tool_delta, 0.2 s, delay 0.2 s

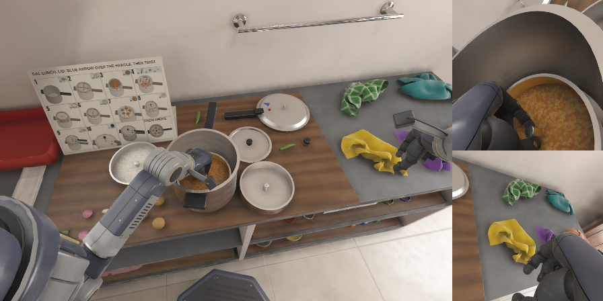R 411 437 284, 0 100 0, 51 0 86, 16, tips 15 25 125, 15 69 126, 6 43 74, -10 41 66, -21 39 60. L -71 623 346, 0 100 0, -46 0 -89, 3, tips 15 -34 124, 16 -58 126, 6 -45 63, -10 -43 56, -22 -42 51. Base. Head 10 54. Camera 693, 0 82 58, 100 0 0

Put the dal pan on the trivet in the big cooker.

R500500500500500500499t500500500i500499500m500500500r500500500l500500499 L500500504500500500502t500502500i500497500m500500500r500500500l501501501 B500500500
